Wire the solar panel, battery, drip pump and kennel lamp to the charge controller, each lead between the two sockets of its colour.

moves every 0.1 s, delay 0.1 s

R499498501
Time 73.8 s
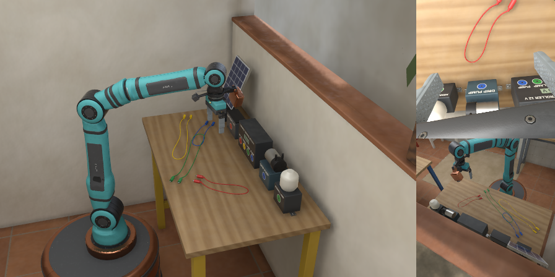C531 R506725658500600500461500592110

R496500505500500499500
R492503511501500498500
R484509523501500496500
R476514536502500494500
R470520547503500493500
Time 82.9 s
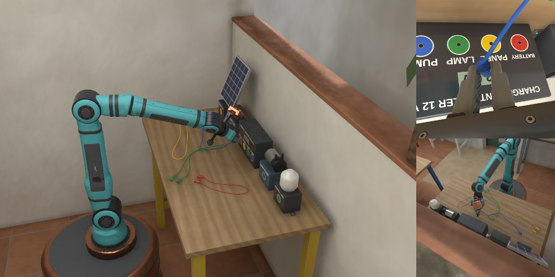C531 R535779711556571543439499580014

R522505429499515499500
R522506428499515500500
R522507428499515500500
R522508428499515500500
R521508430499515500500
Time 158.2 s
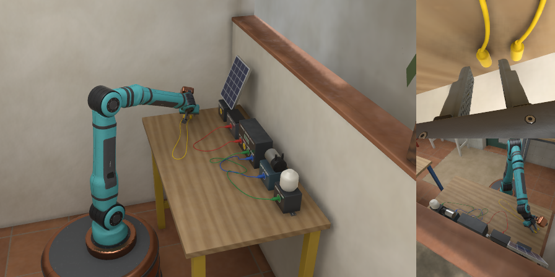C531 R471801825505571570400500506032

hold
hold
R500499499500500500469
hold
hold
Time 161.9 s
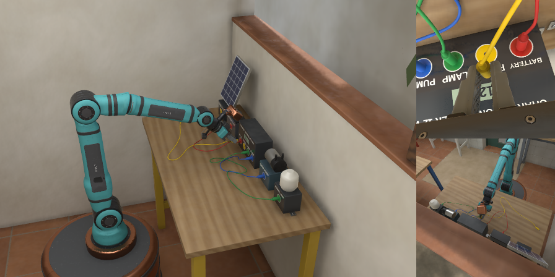C531 R532785725568571520472500596014

hold
hold
hold
hold
R499498501
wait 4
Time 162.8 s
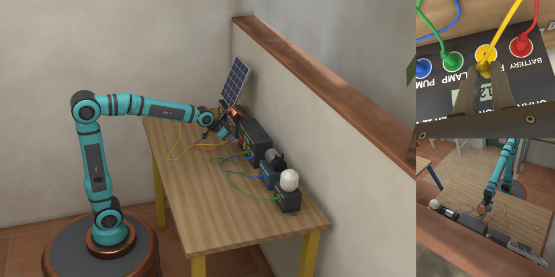C531 R532785726568571520472500596014

R502506500
R505515501
R510525502
R514529504
R516522504
R517513505
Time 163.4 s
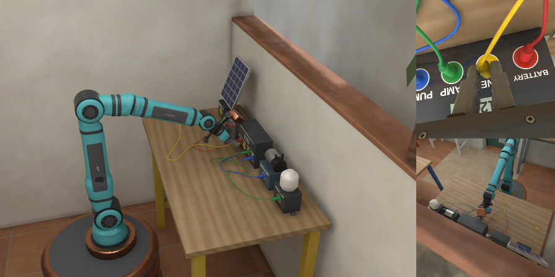C531 R535792727568571520472500596014

R515504504
R514500504
R513498503
R514499504
R513499504
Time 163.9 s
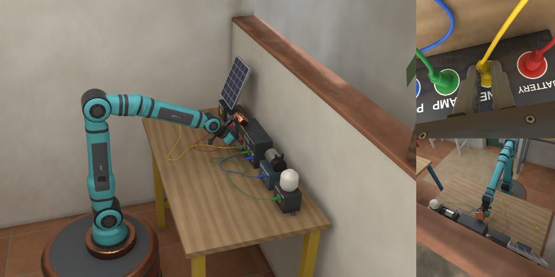C531 R540795728567572520472500596014

hold
hold
hold
R505499501
R502499500
R499499500
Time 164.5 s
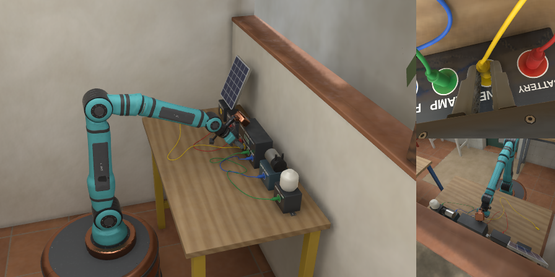C531 R541795728567572519472500596014

R498499499
hold
R498499499500500499500
hold
hold
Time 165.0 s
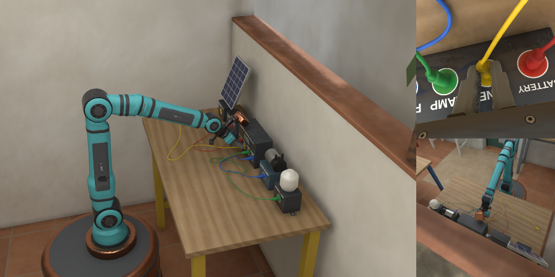C531 R541795728568571520472500596014

hold
R498499499500500500518
hold
hold
hold
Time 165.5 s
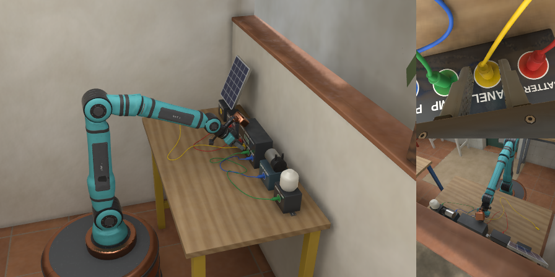C531 R540795728568571520472500596032

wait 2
R495490500
R489482501500499500500
R478470507500496500500
R468465517500492500500
R460468532500486500500
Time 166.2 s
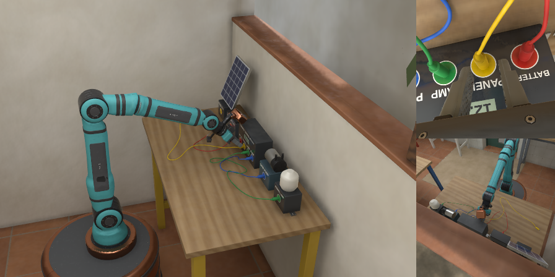C531 R537790729568571521470500595032

R455475545500482500500
R454483553500479500500
R453487558500478500500
R452490560500477500500
R452492560501477501500
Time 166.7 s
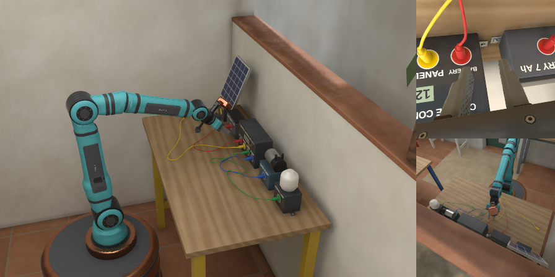C531 R517781750559571538445501583032

R452494560501476501500
R452496560501476501500
R452499560501476500500
R451502560501477500500
R451506559501477500500
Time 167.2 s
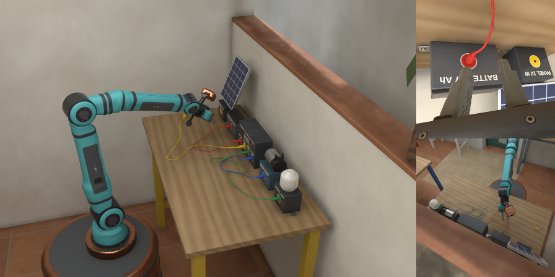C531 R500780771546571554423501564032

R451508559501477501500
R451512558500477501500
R452514558500477501500
R452516557500477500500
R453517556501477500500
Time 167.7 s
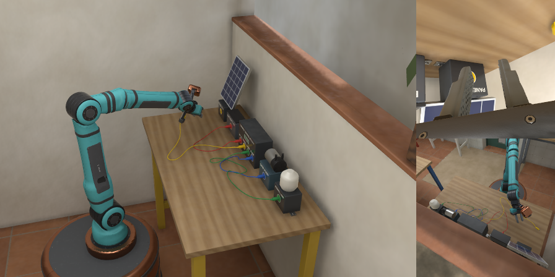C531 R479785796525571565406501535032

R453517554501477501500
R456517551501479501500
R463513543501482501500
R471510532501487500500
R482505519501492500500
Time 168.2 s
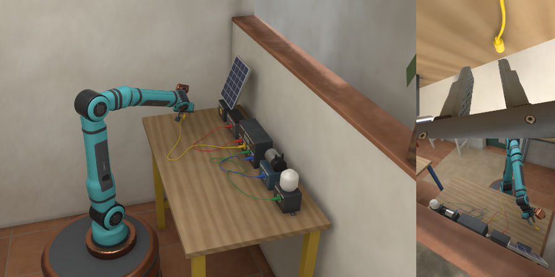C531 R463792816507571570400500509032

hold
R497500502500498501500
R499499500
hold
hold
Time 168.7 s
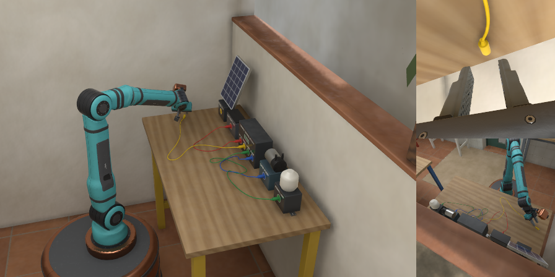C531 R461793818504571570400500506032

R500502505
R500508511
R501517520
R501523525
R501525521
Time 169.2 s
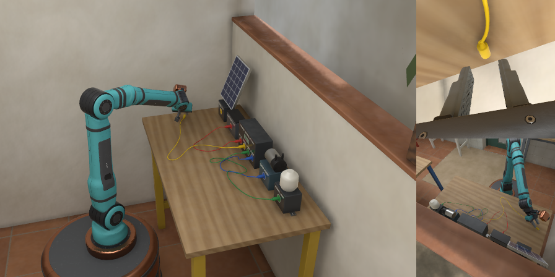C531 R461797823504571570400500505032

R500523514
R499514506
hold
hold
R500499499501500500469
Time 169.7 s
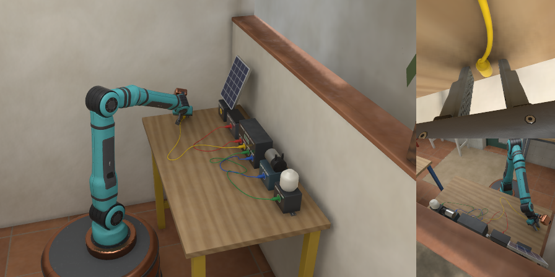C531 R461804827504571570400500505032

hold
hold
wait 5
R500498498
hold
hold
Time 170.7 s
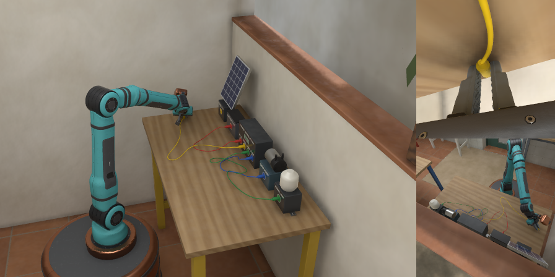C531 R462804827503570571400500505014

R500489498
R501479499500501499500
R505463499500505499500
R511453498500510500500
R519456498500516500500
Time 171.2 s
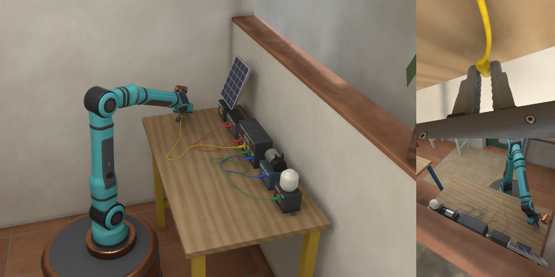C531 R463795827507571570400500510014

R525466497500521500500
R528477497500523500500
R529482497500525499500
R530485497500525499500
R530488496500525499500
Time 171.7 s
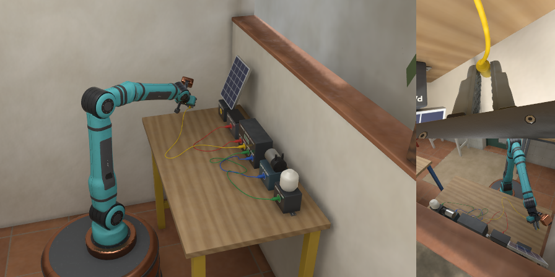C531 R474786826527571565408500539014

R529490496501525499500
R529491496501525499500
R528493496501525499500
R529495495500525500500
R529497495500525500500
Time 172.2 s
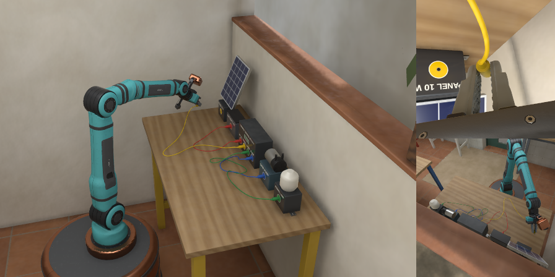C531 R486783825548571552426500568014

R529498494500525500500
R529500494500525499500
R528500494500525499500
R527501494500525499500
R525500494500524499500
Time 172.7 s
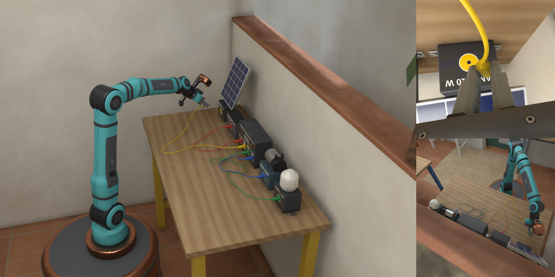C531 R496784823561571535450500587014

R521500495500520499500
R516499496500515499500
R509499497
hold
R501498498
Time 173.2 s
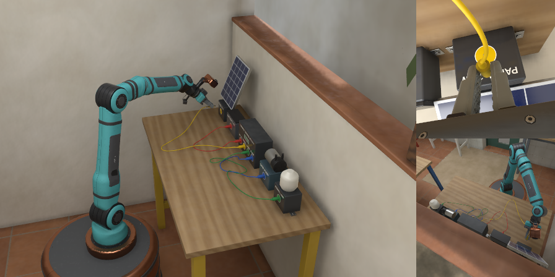C531 R503785822568571520472500596014

R500498499500501500500
hold
R500498499
hold
R501502499
R505509500
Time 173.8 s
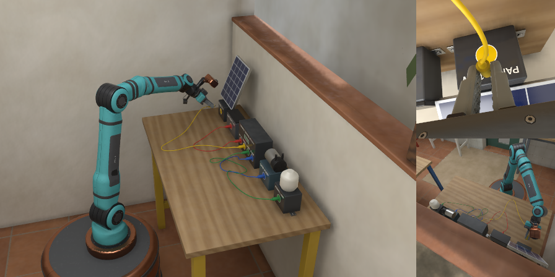C531 R504785822568571519472500596014

R510519502
R515527503
R517526504
R518517504
R517507504
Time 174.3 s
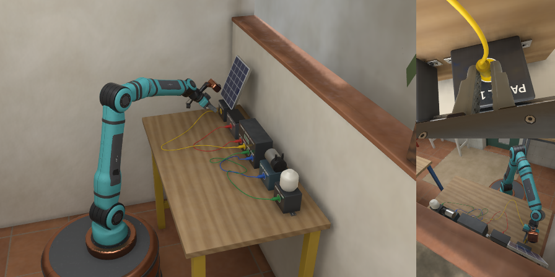C531 R509793823568571519472500596014

R515501503
R514498502
R514498503
R513499503
hold
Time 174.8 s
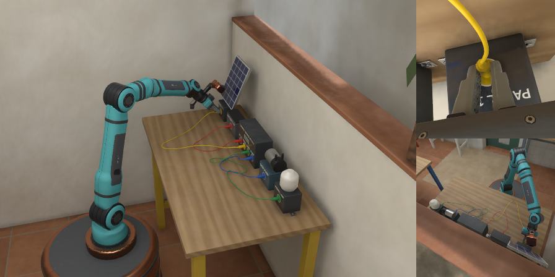C531 R513795825567572519472500596014

R509499502
hold
hold
R505499501
R502499500
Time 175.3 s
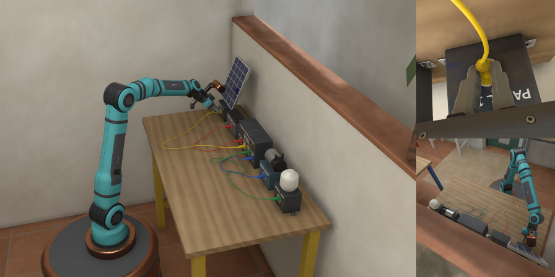C531 R513795825567572519472500596014

R500499499
R498499499
hold
hold
hold
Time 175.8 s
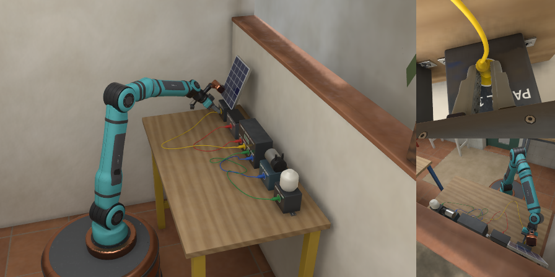C531 R513795825568571519472500596014

R499498498500500500518
hold
hold
hold
R500498499
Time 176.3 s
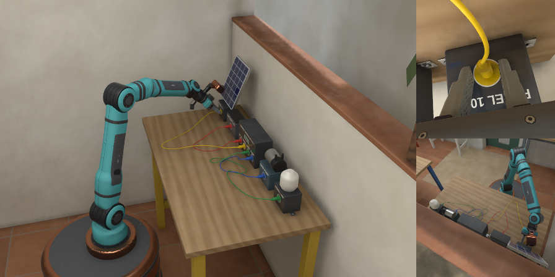C531 R513795825568571519472500596032

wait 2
R496491498501500500535
R491483496
R481470493500500501500
R472460491500500503500
R463453489499500505500
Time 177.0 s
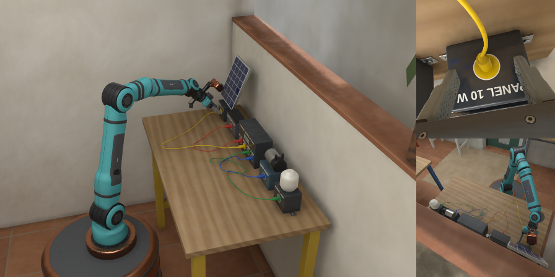C531 R510790824568571520472500596067

R457452487498500508500
R452452485497500510500
R450454484497500511500
R448455484497500512500
R447456484497499512500
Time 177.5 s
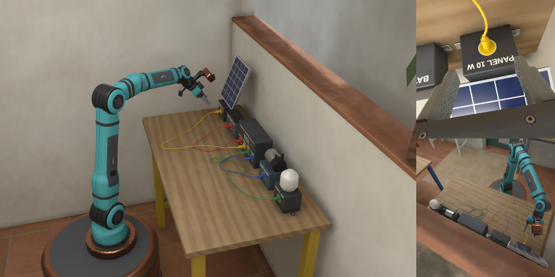C531 R492772818559579517473500596067

R449457484497499512500
R452459485497500511500
R460466488497500509500
R470474491498500507500
R482484494
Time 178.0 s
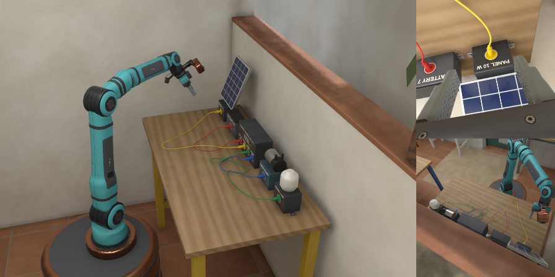C531 R474756813547587514472499596067

hold
hold
R499497498
hold
hold
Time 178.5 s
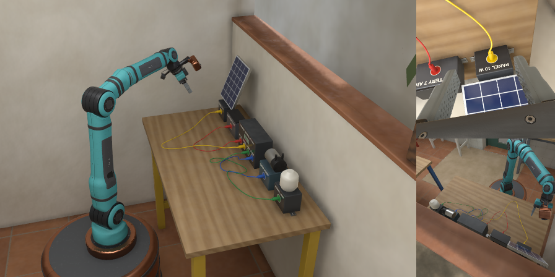C531 R470754812545588514472499596067

hold
hold
hold
hold
hold
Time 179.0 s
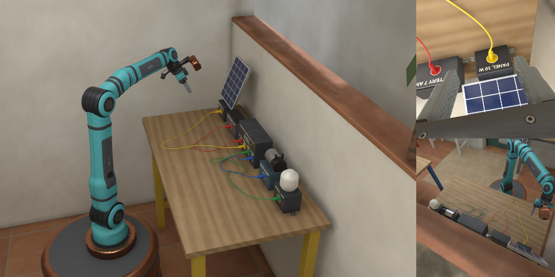C531 R470754812545588514472499596067

done
